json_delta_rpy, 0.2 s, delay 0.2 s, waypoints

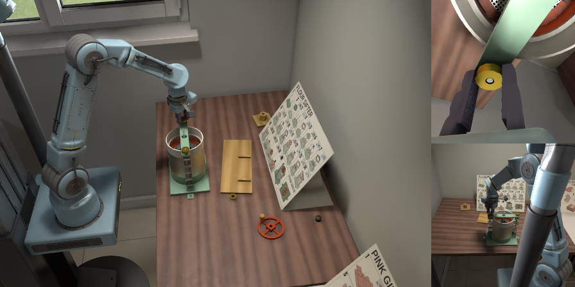R 441 244 218, 0 0 -100, -76 -65 0, 26. Camera 468 -950 1153, 6 74 -67, 99 -12 -4

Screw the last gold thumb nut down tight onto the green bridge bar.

{"arm": {"position": {"x": -2.5, "y": 11.0, "z": -0.1}, "rotation": {"roll": 0.0, "pitch": 0.0, "yaw": -49.7}, "grip": 0.01}}
